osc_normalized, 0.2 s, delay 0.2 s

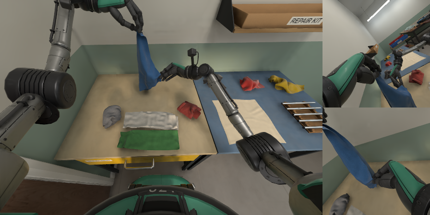R 603 0 954, -11 86 -50, 99 13 0, 0, tips 14 45 125, 22 52 126, 4 51 125, -13 47 122, -27 49 109. L 614 91 1159, 1 -57 -82, -3 82 -57, 0, tips 14 -47 121, 24 -52 125, 4 -56 125, -13 -49 122, -28 -51 109. Base. Head 0 46. Camera 127 0 1303, 61 0 -79, 0 -100 0

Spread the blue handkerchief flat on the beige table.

[0.000, 0.000, 0.000, 0.000, 0.000, 0.000, 1.00, 0.000, 0.000, 0.000, 0.000, 0.000, 0.000, 0.000, 0.000, 0.000, 0.000, 0.000, 0.000, 0.000, 0.000, 0.000, 0.000, 0.000, 0.000, 0.000, 0.000, 0.000, 1.00, 0.000, 0.000, 0.000, 0.000, 0.000, 0.000, 0.000, 0.000, 0.000, 0.000, 0.000, 0.000, 0.000, 0.000, 0.000, 0.000, 0.000, 0.000, 0.000, 0.000]
